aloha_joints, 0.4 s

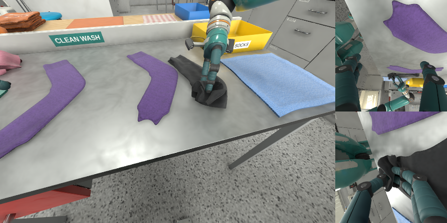R joints 72 43 -80 55 127 -100 50, 402 -194 833, -69 35 -63, 56 -29 -77, 0, tips 0 -7 146, 12 9 147, -12 9 146. L joints -60 140 35 109 -12 34 -14, 362 240 902, 0 -58 -81, 100 0 0, 126, tips 0 75 145, 12 -74 147, -12 -74 147. Torso joints 483. Base. Head -15 50. Camera 183 -20 1034, 62 -17 -77, -26 -97 0
[-1.048, 2.441, 0.604, 1.896, -0.212, 0.586, -0.242, 1.00, 0.000, 0.075, 0.145, 0.012, -0.074, 0.147, -0.012, -0.074, 0.147, 1.253, 0.751, -1.395, 0.965, 2.211, -1.744, 0.867, 0.00, 0.000, -0.007, 0.146, 0.012, 0.009, 0.147, -0.012, 0.009, 0.146, 0.483, 0.000, 0.000, 0.000, -0.260, 0.873]

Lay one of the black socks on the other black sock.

[-1.048, 2.441, 0.604, 1.897, -0.213, 0.585, -0.241, 1.00, 0.000, 0.075, 0.145, 0.012, -0.074, 0.147, -0.012, -0.074, 0.147, 1.276, 0.829, -1.391, 1.128, 2.171, -1.660, 0.949, 0.00, 0.000, 0.008, 0.138, 0.012, -0.002, 0.142, -0.012, -0.001, 0.142, 0.483, 0.000, 0.000, 0.000, -0.260, 0.871]
